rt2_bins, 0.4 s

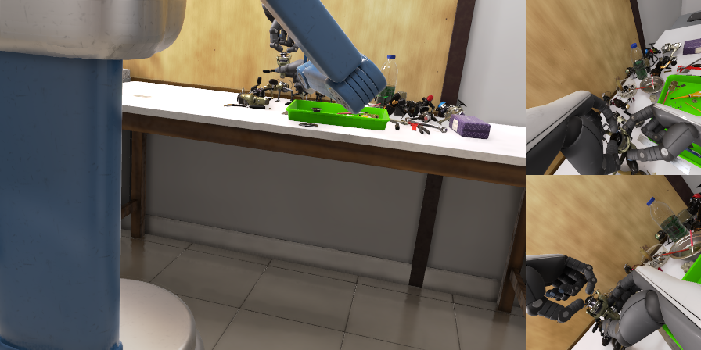R 901 -222 892, 51 85 -11, 85 -52 -9, 23, tips 20 43 176, 33 87 178, 8 88 177, -15 61 79, -31 59 72. L 916 -210 952, -13 -5 -99, -88 47 9, 3, tips 17 -47 156, 32 -80 158, 9 -64 107, -14 -58 95, -30 -56 85. Camera -987 -666 1040, 93 24 -28, 27 -96 8

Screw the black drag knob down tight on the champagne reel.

0 128 128 128 128 128 128 241 128 128 128 128 128 128 128 128 128 128 128 128 128 128 128 128 128 128 128 128 128 255 123 132 129 133 124 129 128 128 128 128 128 128 128 128 128
